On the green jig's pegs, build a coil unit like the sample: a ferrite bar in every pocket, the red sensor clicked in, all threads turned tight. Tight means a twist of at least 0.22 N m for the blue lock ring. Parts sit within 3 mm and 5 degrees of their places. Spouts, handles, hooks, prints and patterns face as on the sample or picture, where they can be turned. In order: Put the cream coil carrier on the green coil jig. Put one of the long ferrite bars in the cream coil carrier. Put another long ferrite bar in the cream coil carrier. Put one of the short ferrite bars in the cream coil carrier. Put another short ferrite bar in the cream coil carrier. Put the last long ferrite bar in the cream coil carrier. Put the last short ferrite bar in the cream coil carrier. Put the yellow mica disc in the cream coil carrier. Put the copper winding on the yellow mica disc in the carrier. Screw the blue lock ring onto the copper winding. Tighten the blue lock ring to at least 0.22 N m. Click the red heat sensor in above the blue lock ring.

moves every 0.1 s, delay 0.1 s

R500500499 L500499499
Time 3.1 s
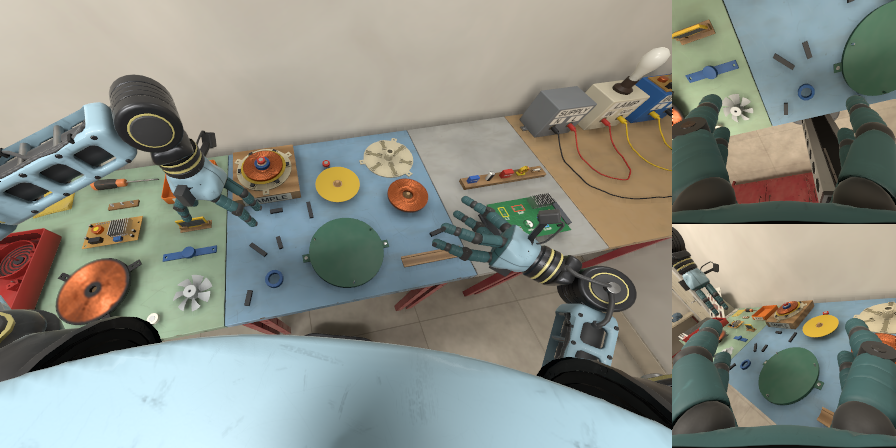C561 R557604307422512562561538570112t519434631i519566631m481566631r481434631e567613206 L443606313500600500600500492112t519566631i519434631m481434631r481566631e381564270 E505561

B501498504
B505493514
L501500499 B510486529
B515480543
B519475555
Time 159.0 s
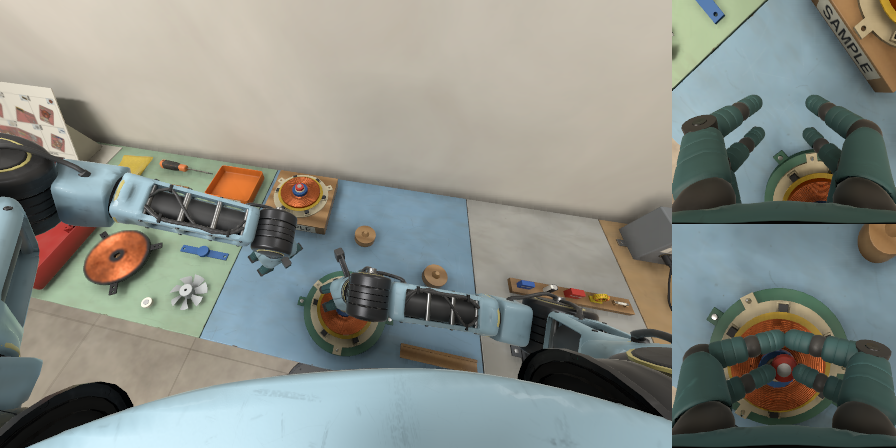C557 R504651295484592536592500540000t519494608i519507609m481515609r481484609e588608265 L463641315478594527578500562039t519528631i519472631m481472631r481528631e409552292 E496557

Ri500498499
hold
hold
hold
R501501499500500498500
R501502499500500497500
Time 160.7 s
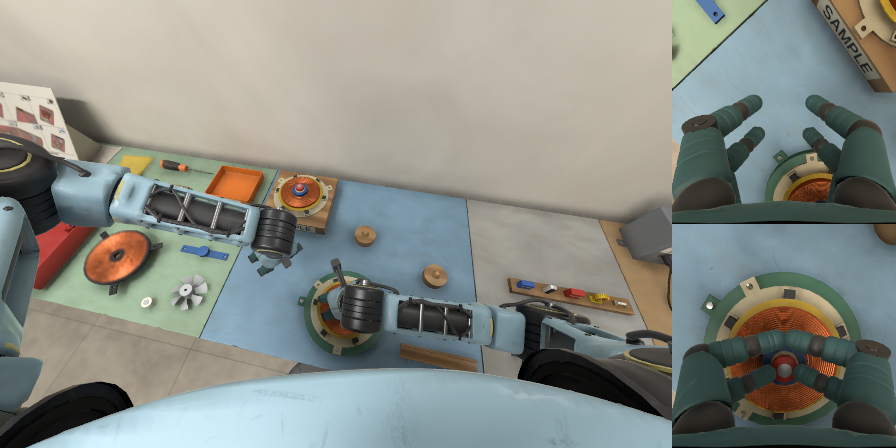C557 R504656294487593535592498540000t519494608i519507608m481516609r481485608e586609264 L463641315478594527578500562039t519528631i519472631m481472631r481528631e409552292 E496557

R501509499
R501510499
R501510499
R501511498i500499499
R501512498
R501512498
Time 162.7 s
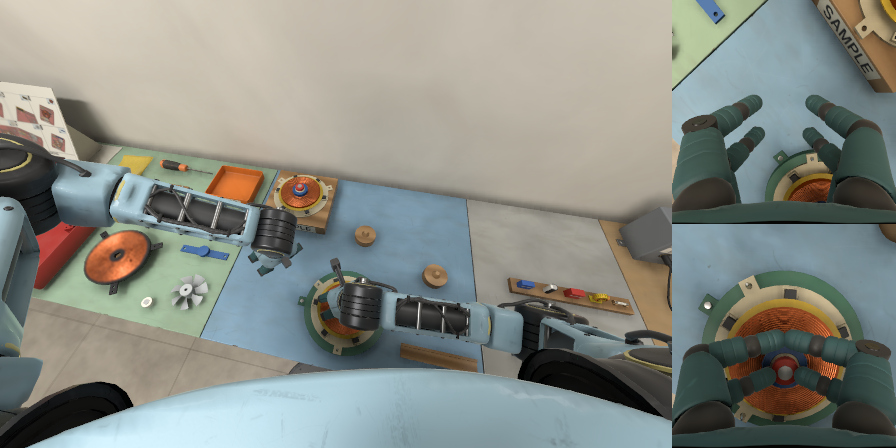C557 R504656294487593534592498540000t519494608i519507608m481517607r481485606e586610264 L463641315478594527578500562039t519528631i519472631m481472631r481528631e409552292 E496557

R502500498
R501498498
R501498498
R501497498
Re501498503
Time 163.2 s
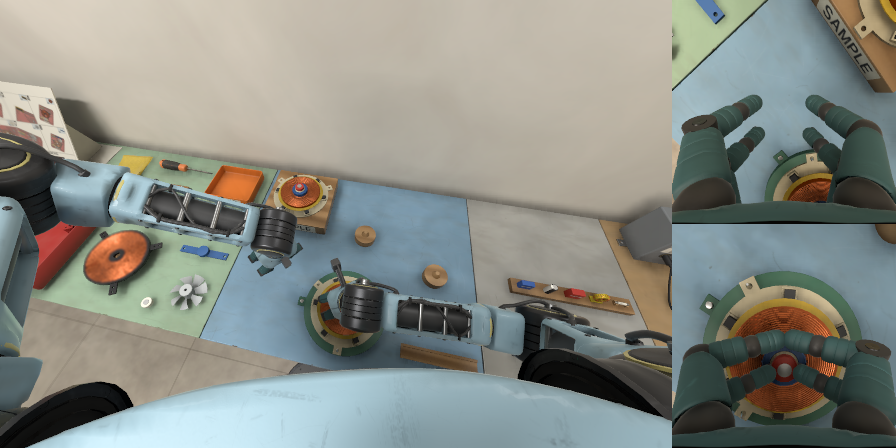C557 R504655294487593535592498540000t519494608i519507608m481516610r481485609e586610263 L463641315478594527578500562039t519528631i519472631m481472631r481528631e409552292 E496557

hold
R500499499
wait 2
Rt500499500i500500499m500497498r500503498
Rt500493501i500506501m500501499r500499499
Rt500486501i500513501m500506499r500494499
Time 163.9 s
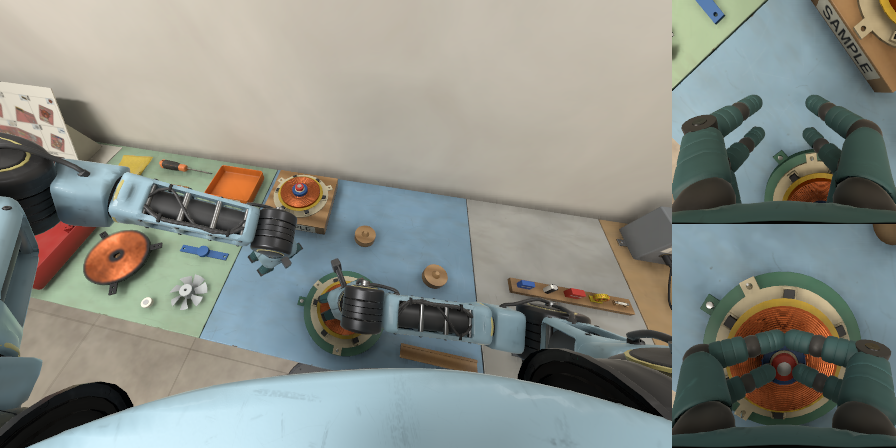C557 R504655294487593536592498540000t519494609i519507608m481515610r481485610e587609264 L463641315478594527578500562039t519528631i519472631m481472631r481528631e409552292 E496557

Rt500485500i500515500m500507499r500492499
Ri500511500m500506500r500494500
hold
Ri500502500
hold
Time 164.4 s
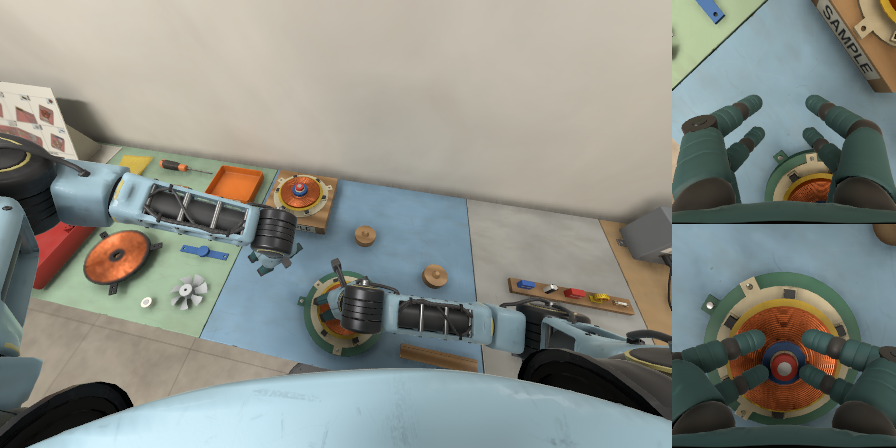C557 R504655294487593536592498540029t519477609i519523609m481522609r481478609e587609264 L463641315478594527578500562039t519528631i519472631m481472631r481528631e409552292 E496557

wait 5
R500501499
hold
hold
hold
R501492499
R502484501
R510475510500503500500
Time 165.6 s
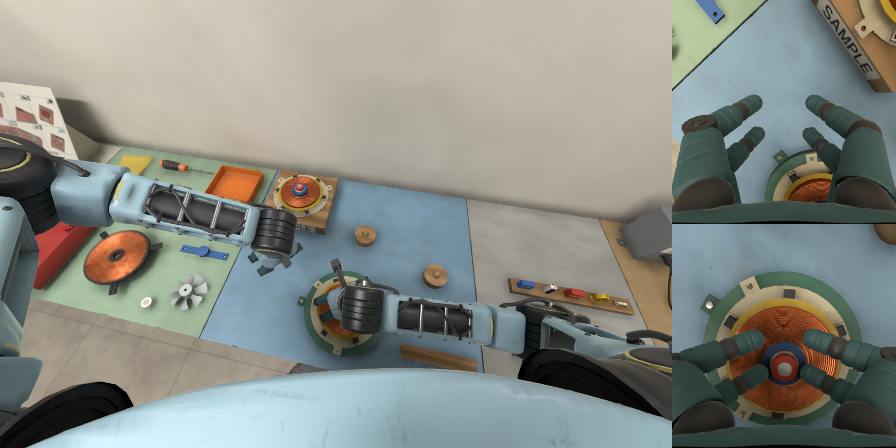C557 R504655294487593536592498540030t519477609i519523609m481523609r481477609e587609264 L463641315478594527578500562039t519528631i519472631m481472631r481528631e409552292 E496557

R519470521499505500500
R530472534499508500500e519484511
R538476543499509500500e524480511
R543483548499510500500e526478509
R545486550499510500500e525478507
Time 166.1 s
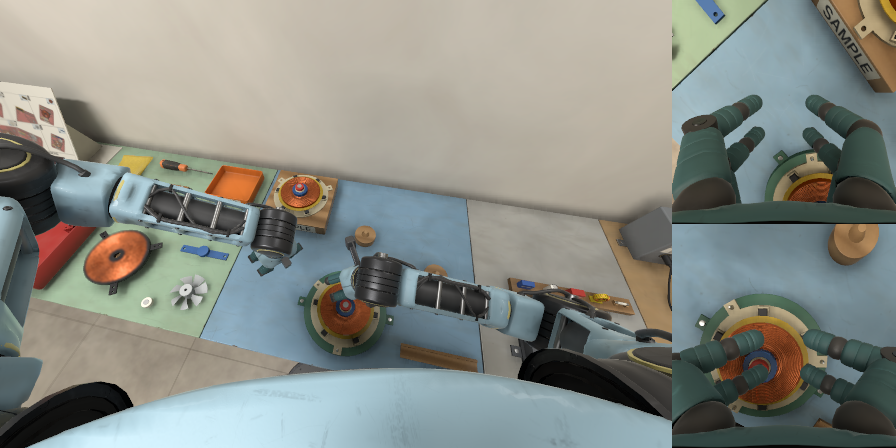C557 R514644305490593535595498532030t519477609i519523609m481523609r481477609e594603268 L463641315478594527578500562039t519528631i519472631m481472631r481528631e409552292 E496557

R545489551499510500500e523479506
R545490551499510500500e520480505
R545492551500510500500e517482505
R545494551500511500500e513483506
R544497549500510500500
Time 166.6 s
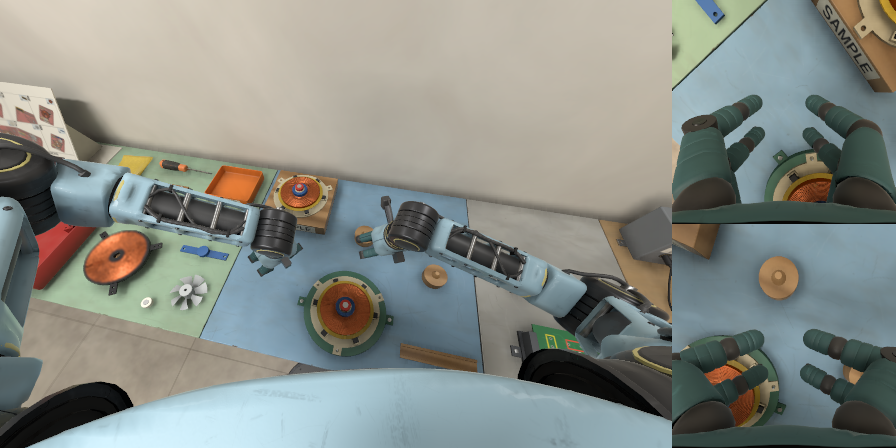C557 R533640327494594535598499518030t519477609i519523609m481523609r481477609e602595270 L463641315478594527578500562039t519528631i519472631m481472631r481528631e409552292 E496557

R542499546500509501500
R533503536500507501500
R523505524500506500500
R512504512
R504502504
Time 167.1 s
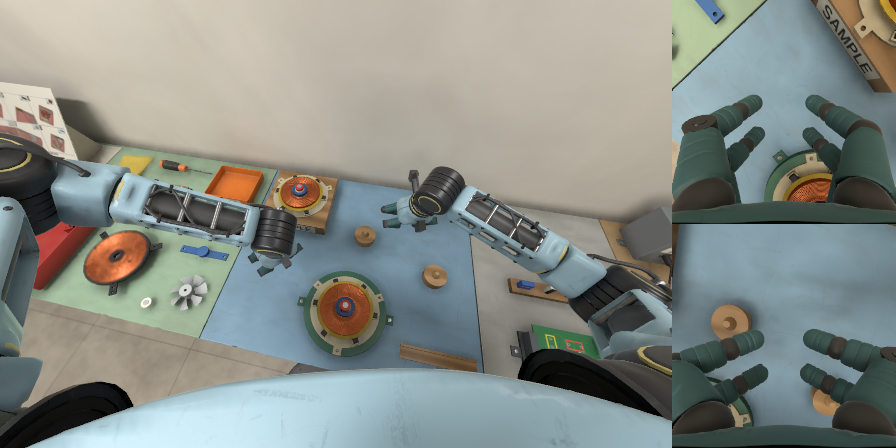C557 R546640342497594534600501508030t519477609i519523609m481523609r481477609e604592271 L463641315478594527578500562039t519528631i519472631m481472631r481528631e408552292 E496557

hold
hold
hold
hold
hold
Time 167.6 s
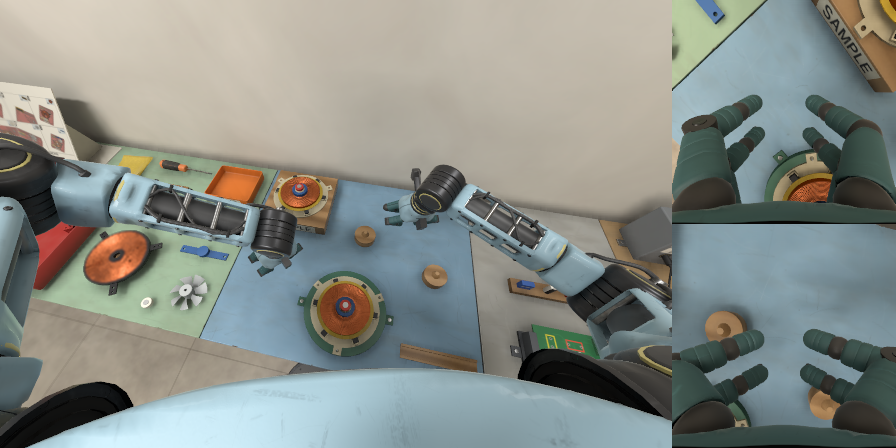C557 R548641344498594534600500506030t519477609i519523609m481523609r481477609e604592272 L463641315478594527578500562039t519528631i519472631m481472631r481528631e409552292 E496557

hold
hold
R499499499
hold
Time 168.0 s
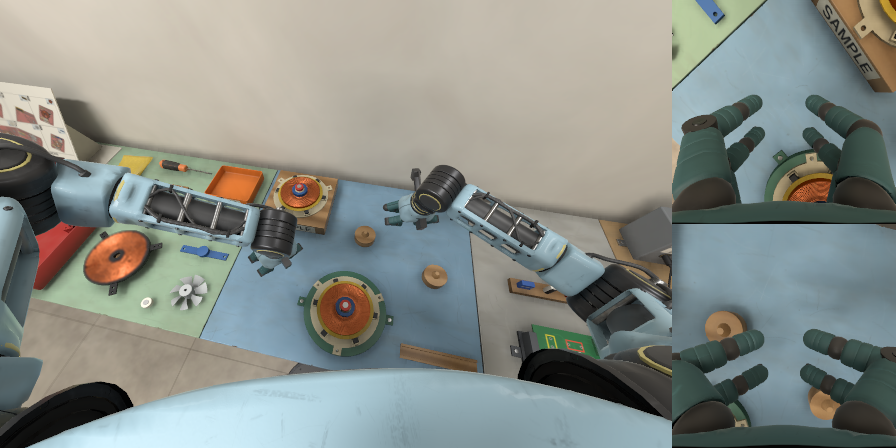C557 R548641344498594534600500506030t519477609i519523609m481523609r481477609e604592272 L463641315478594527578500562039t519528631i519472631m481472631r481528631e409552292 E496557

hold
hold
hold
hold
hold
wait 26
done
